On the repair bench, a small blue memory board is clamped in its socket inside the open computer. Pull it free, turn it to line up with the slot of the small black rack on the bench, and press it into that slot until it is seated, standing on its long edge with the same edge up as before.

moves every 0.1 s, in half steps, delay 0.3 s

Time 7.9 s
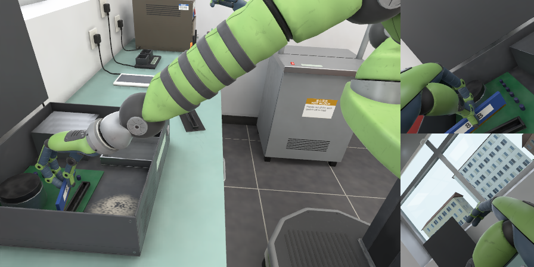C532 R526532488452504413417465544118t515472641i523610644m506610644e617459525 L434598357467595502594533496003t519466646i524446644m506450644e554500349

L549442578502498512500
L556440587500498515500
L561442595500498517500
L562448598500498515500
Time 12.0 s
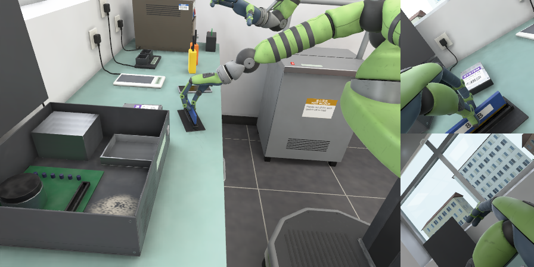C532 R526532489452504413417465544118t515472641i523610644m506610644e616459525 L497608468469595502595530504003t519466646i524446644m506450644e623522453

L503504499498500499500
L501508498
L501510498
L501512496
L503512497
L503510497
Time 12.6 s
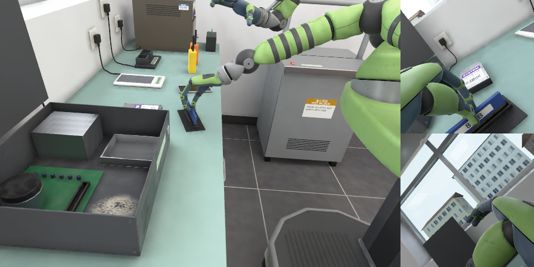C532 R526532489452504413417465544118t515472641i523610644m506610644e616459525 L497609468470595501595530503003t519466646i524446644m506450644e624523453

L501508498
L501508498
L501508498
L503508497t499497500m500502499
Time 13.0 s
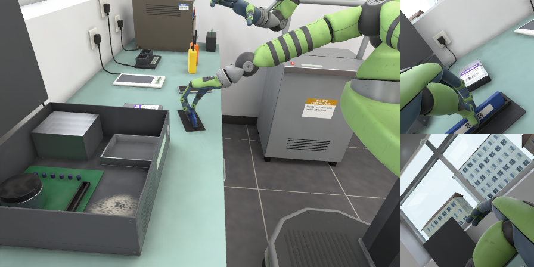C532 R526532489452504413417465544118t515472641i523610644m506610644e616459525 L497612468470595501595530503003t519466646i524446644m506450644e623525453

L501512496t499496500
L501498498t499494500m501504498
Lt500490500m501505498
L503494497t500487499m500506497
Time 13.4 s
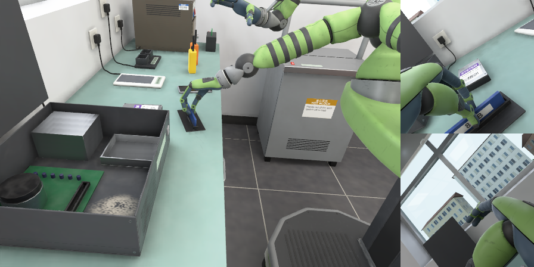C532 R526532488452504413417465544118t515472641i523610644m506610644e616459525 L497613468469595501595531503004t519467646i524446644m506450644e623525454

Lt501484499m499507497
hold
hold
L501500498
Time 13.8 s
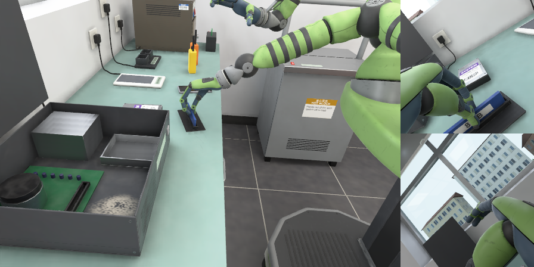C532 R526532489452504413417465544118t515472641i523610644m506610644e616459525 L497613468470595501595530503004t519467646i523447644m507450644e623525454

L501502498
L501504498
L503504497
L503504497
